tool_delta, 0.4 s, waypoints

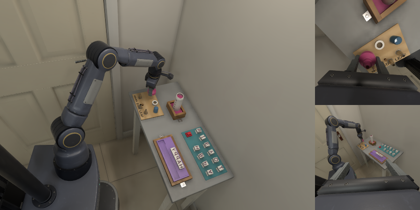R 32 549 65, 15 46 88, 96 14 -23, 110. L 69 876 784, 0 100 0, -33 0 -94, 48. Base. Camera 944, 9 79 61, 99 -11 0

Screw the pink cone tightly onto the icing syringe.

R500500500500500500500 L607529387500500460496 B500500500
